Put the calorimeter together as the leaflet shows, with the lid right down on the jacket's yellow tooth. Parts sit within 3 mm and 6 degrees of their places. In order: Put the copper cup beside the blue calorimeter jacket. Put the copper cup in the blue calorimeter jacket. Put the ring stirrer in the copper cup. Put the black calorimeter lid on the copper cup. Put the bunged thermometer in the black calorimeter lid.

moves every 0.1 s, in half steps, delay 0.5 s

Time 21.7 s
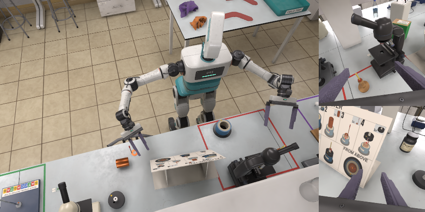C558 R469821367546561435419500442052e445799483 L663783388489563423401500514128e693799483

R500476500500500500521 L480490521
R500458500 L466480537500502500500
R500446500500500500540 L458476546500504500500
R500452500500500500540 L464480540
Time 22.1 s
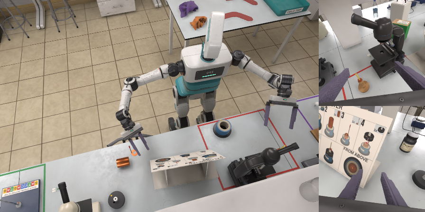C558 R470821367546561435419500442052e444799483 L663783388489563423401500514128e693799483

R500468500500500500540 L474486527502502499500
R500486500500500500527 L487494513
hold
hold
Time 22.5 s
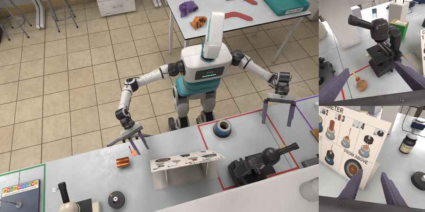C558 R469816367546561435419500442052e445800481 L659781393488563423401500515128e693798483

hold
hold
hold
B500500498
